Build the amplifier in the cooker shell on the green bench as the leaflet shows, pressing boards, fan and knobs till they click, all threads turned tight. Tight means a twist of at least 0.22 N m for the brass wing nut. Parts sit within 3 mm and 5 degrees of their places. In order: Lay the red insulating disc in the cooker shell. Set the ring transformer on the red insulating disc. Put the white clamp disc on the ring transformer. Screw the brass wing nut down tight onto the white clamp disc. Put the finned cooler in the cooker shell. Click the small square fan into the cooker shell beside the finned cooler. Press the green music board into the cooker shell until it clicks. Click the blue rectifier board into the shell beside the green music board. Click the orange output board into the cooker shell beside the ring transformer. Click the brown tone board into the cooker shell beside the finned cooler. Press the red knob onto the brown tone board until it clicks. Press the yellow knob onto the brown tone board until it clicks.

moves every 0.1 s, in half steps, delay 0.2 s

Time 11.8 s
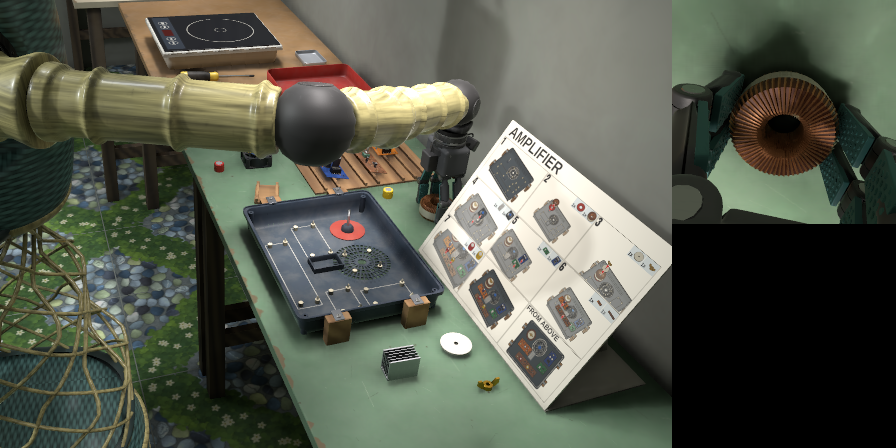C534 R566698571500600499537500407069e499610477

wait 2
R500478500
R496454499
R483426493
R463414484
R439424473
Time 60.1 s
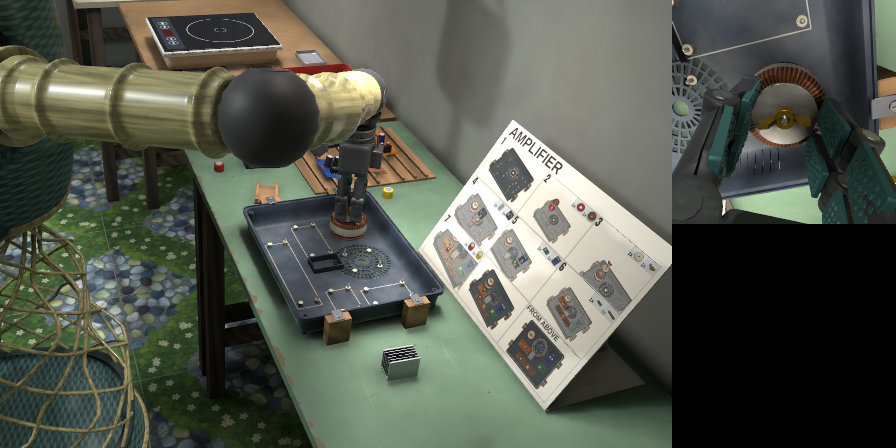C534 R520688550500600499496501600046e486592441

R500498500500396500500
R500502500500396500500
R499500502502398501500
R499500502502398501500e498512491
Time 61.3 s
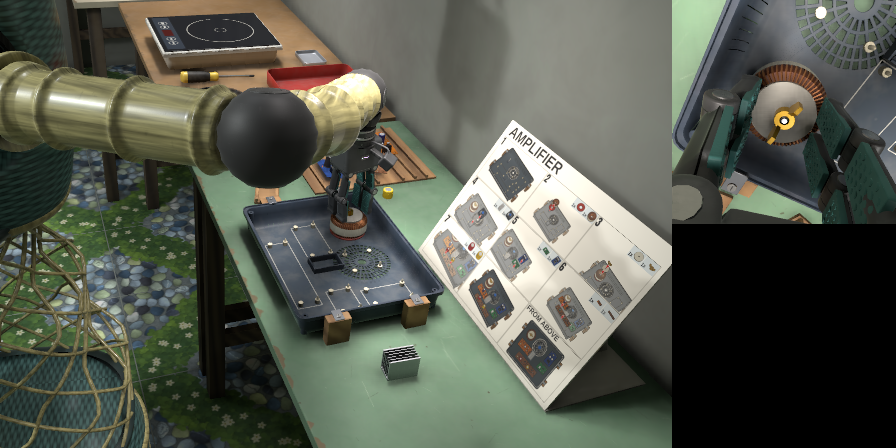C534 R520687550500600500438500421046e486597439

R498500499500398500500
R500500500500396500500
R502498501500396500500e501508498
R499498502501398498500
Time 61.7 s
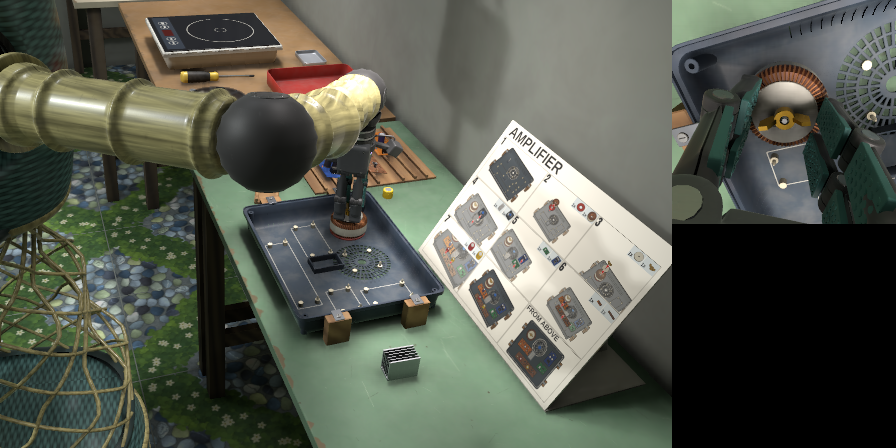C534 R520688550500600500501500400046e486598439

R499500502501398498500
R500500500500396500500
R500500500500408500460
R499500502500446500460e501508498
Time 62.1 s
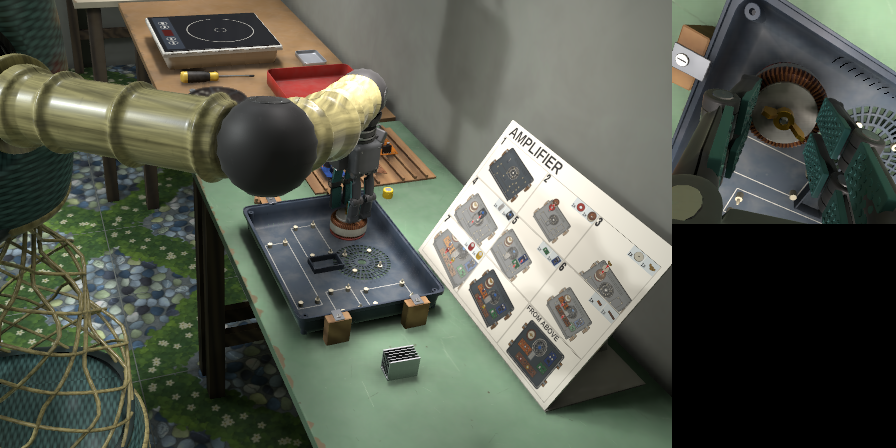C534 R520687550500600500578500437046e486599439

R498500501500494500460
R500500500500548500468
R500500500500586500500
R500500500498600499500e500496500
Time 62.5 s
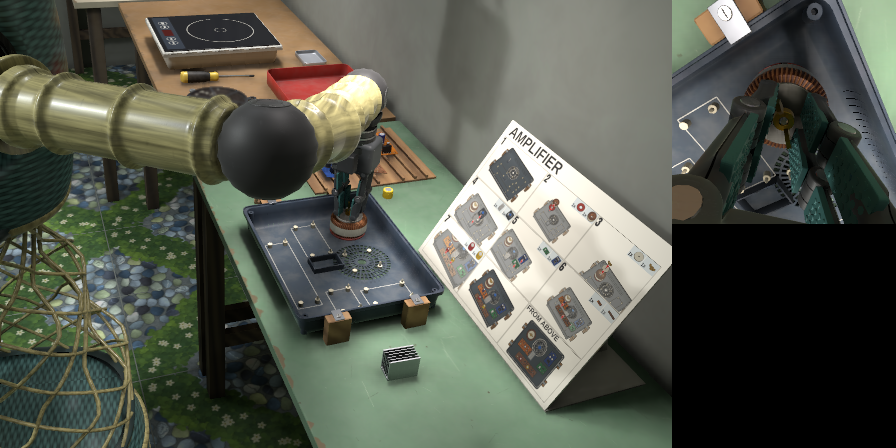C534 R520687550499600500587501450010e486600438

R500500500498602499500
R500500500499602502500
R500500500499602502500
R500500500499602502500e501498504
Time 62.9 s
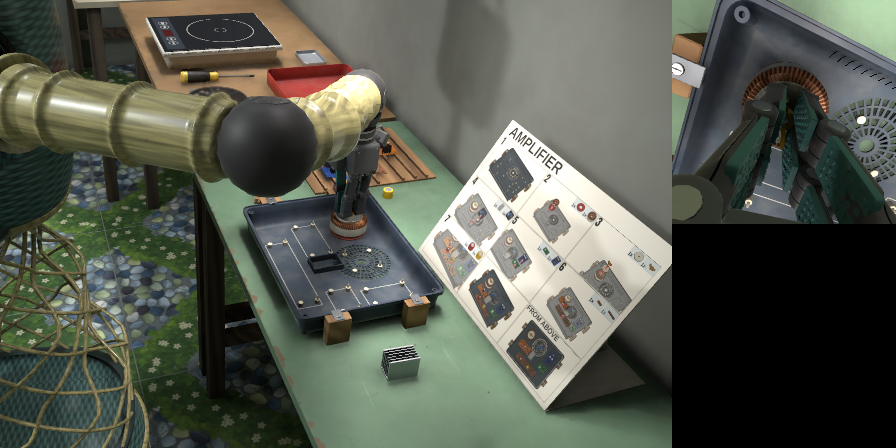C534 R520688550500600500531500405010e486598439

R500500500499602502500
R500500500499604502500
R500500500499604502500e501494504
R502500501499602502500
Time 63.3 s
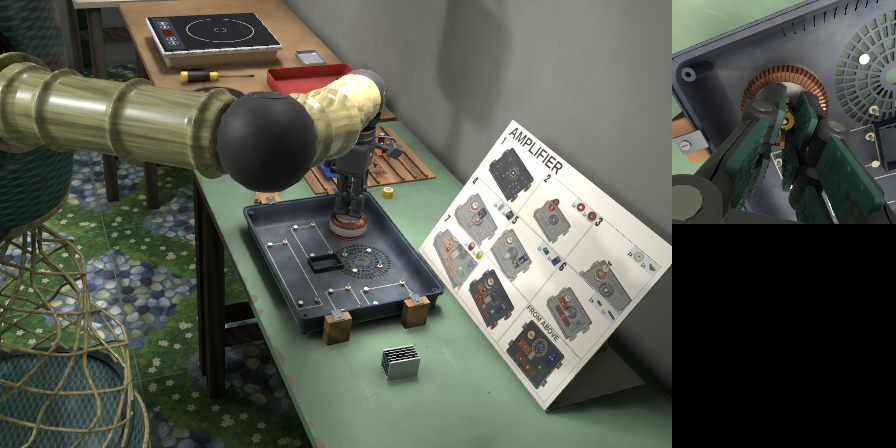C534 R520688550500600500456501410009e486597439

R502500501499602502500e500498500
R502500501499602502500
R500500500499602502500
R500500500499602502500e500498500
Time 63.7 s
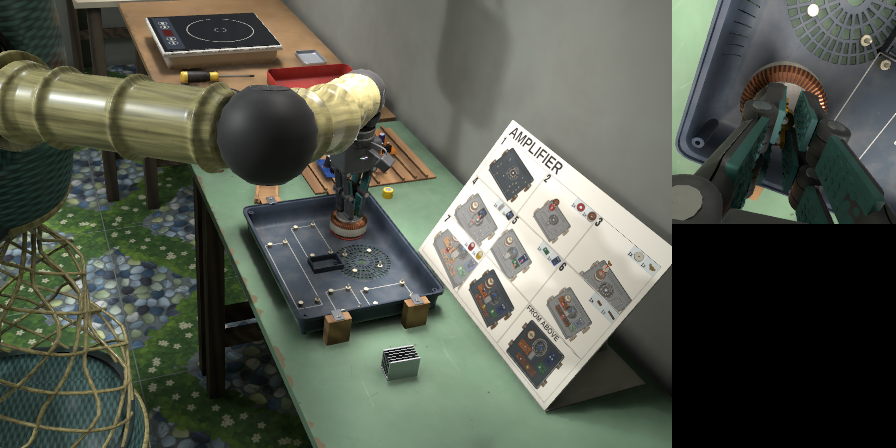C534 R520688550501600500406501467009e486596439

R500500500499602502500
R500500500499602502500
R500500500499602502500
R500500500499602502500e499492502
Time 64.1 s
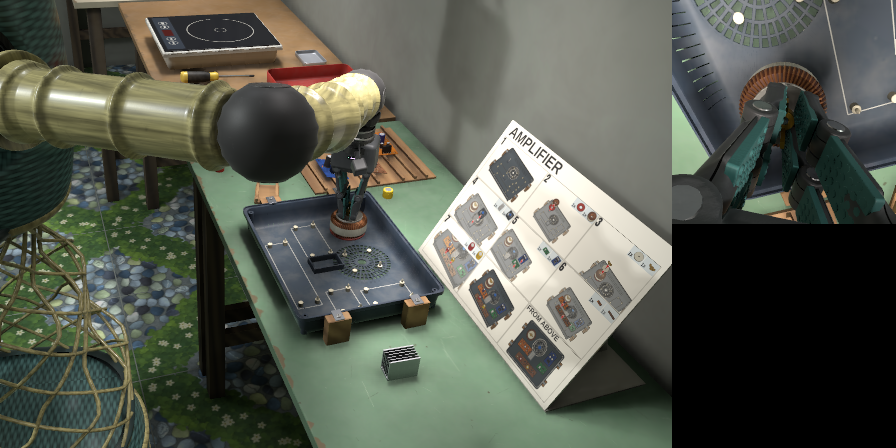C534 R520688550501600500409501541009e486594440

R500500500499602502500
R500500500499602502500e501494504
R500500500499602502500
R500500500499602502500e501496504
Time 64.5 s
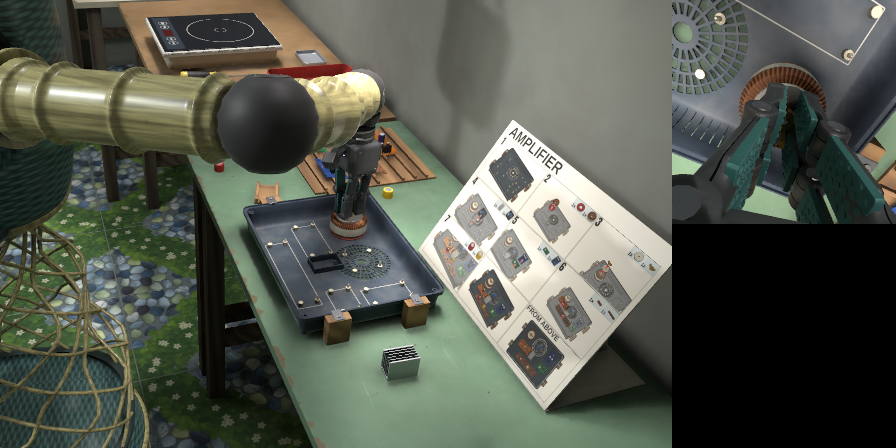C534 R520688550501600500464500593009e486592441

R500500500499602502500
R500500500499602502500
R500500500499602502500e501494504
R500500500499602502500
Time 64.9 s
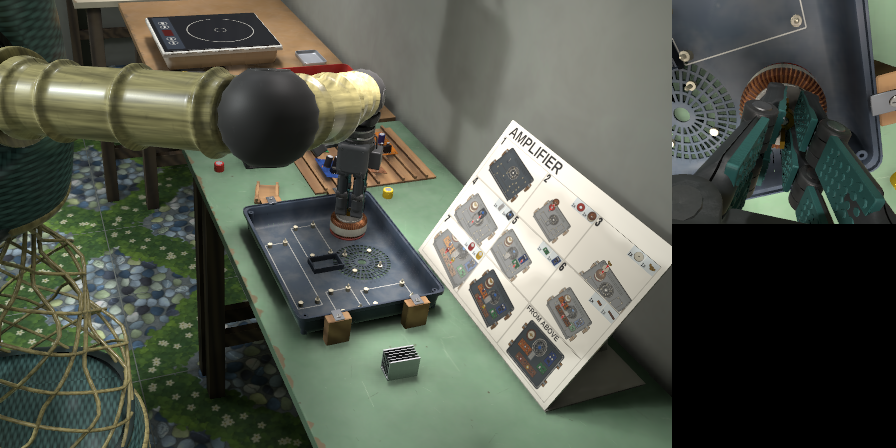C534 R520688550501600500538500592009e486590442

R500500500499602502500
R500500500501602502500e499494502
R500500500501590502500
R500500500501556502500
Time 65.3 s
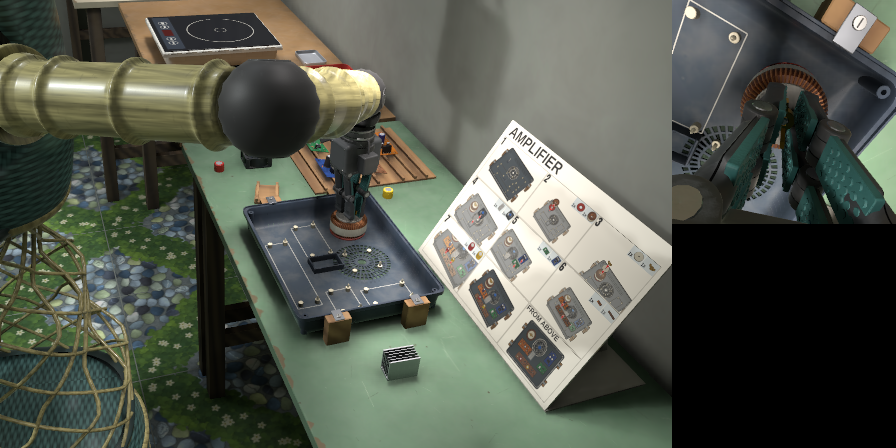C534 R520688550501600499592500540009e486588442

R500500500499524502500
R500500500499512502500
R500500500499510502500
R500500500500510500500
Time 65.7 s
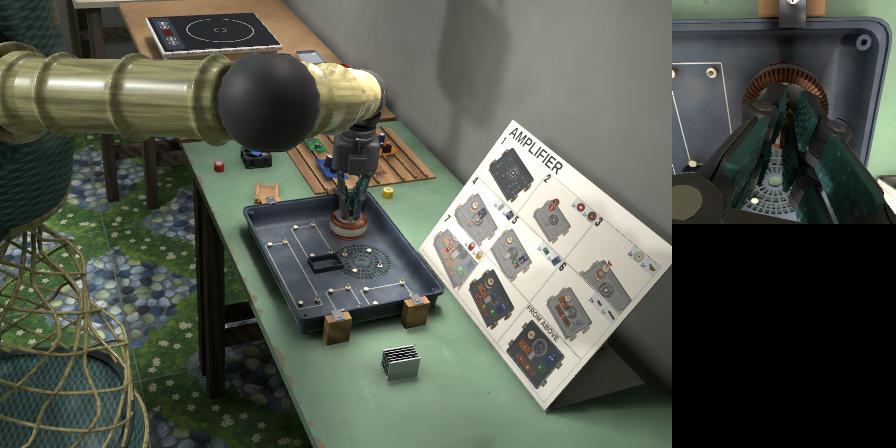C534 R520688550500600500600500503009e486587443

R500500500500508500500
R500500500499508502500
R500500500499510502500
R500500500500510500500e499492504
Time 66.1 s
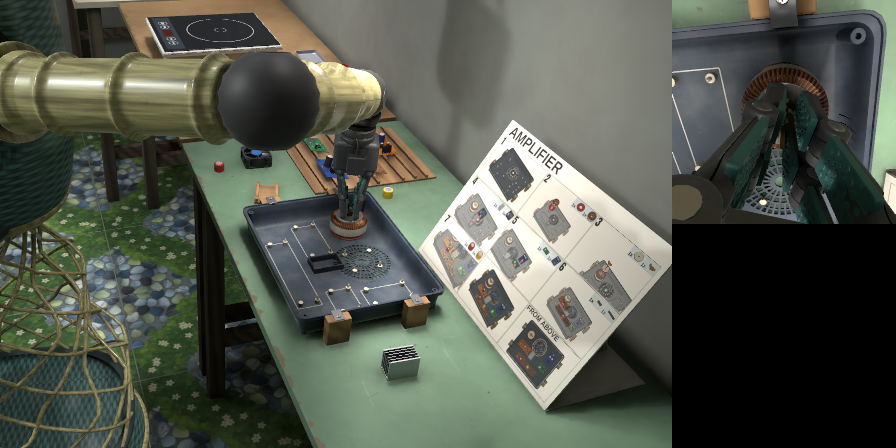C534 R520688550500600500600500497009e486587443

R500500500500510500500e499484510
R491504512501508504500e500444537
R485508519501506504500e495390578
R488508513501508504500e482356603
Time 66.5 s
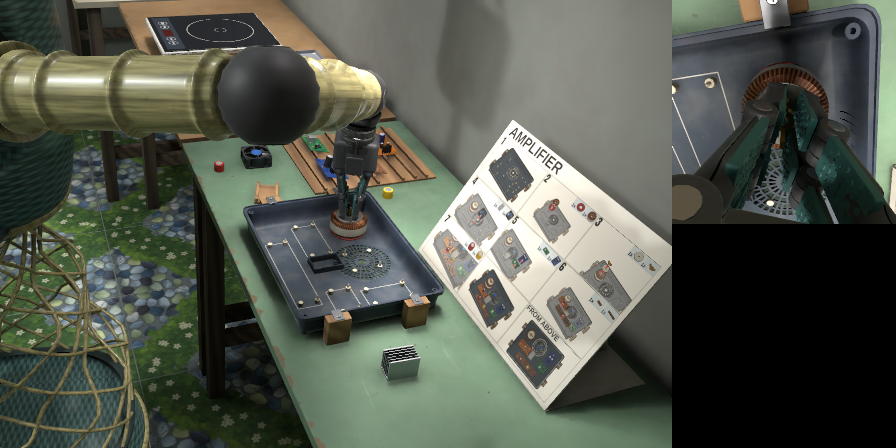C534 R520688550500600500599500490009e485581446

R498502501500512500500e471364598
R500500500498514499500e478418565
R500500500498512499500e490462537
R500500500500510500500e495476528
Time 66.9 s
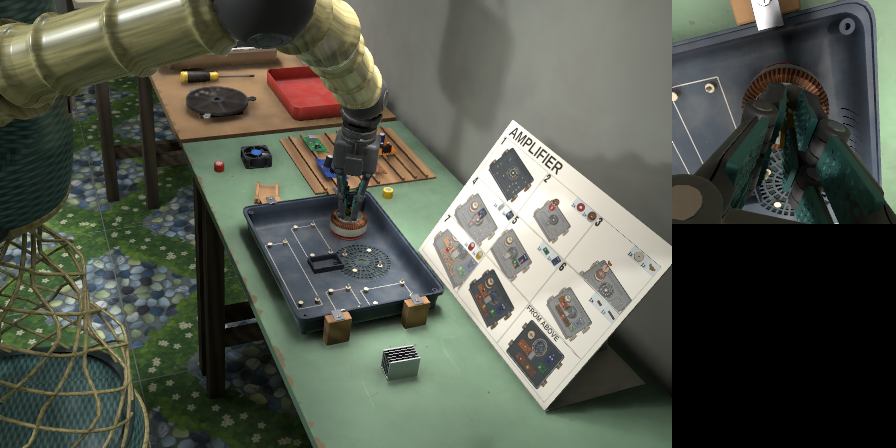C534 R520688550499600500599501483009e481556463

R500502500500510500500e492474529
R499502502500510500500e490468537
R499502502500510500500e488464544
R500500500500510500500e487464546
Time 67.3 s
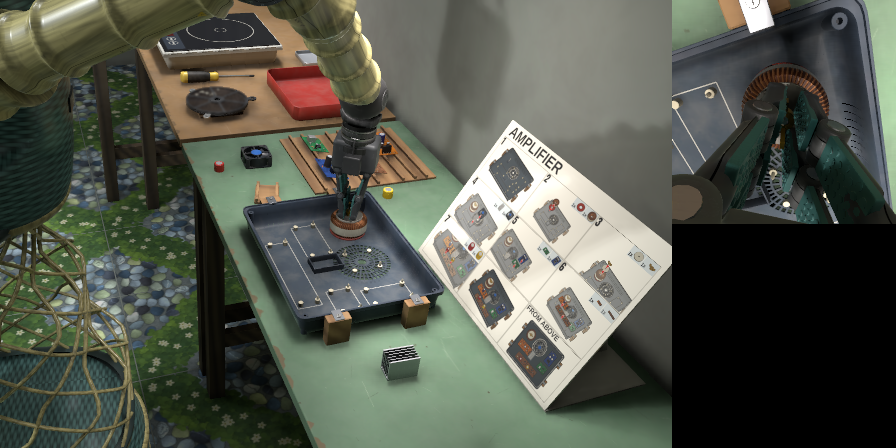C534 R520688550499600500597501476009e479550470

R500502500500512500500e489470541
R500502500500512500500e490476537
R500500500500500500500e500500500
hold
